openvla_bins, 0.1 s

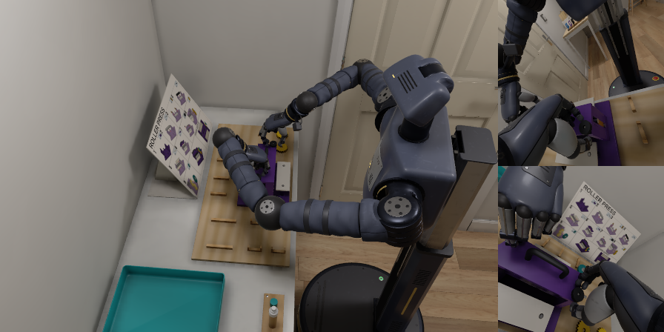R 91 -87 1691, 0 68 73, -98 -14 13, 32, tips 15 23 124, 24 70 125, 6 71 126, -10 40 64, -22 39 58. L 27 32 1579, 0 68 74, -94 24 -22, 19, tips 15 -23 125, 15 -71 125, 7 -43 73, -9 -40 64, -22 -40 57. Base. Camera 2147, 0 -68 -73

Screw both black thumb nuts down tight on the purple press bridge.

128 129 128 128 111 108 86 128 128 128 128 128 128 128 128 128 128 128 128 128 128 128 128 128 128 128 109 108 51 128 128 128 128 128 128 128 128 128 128 128 129 128 128 129 128 128 128
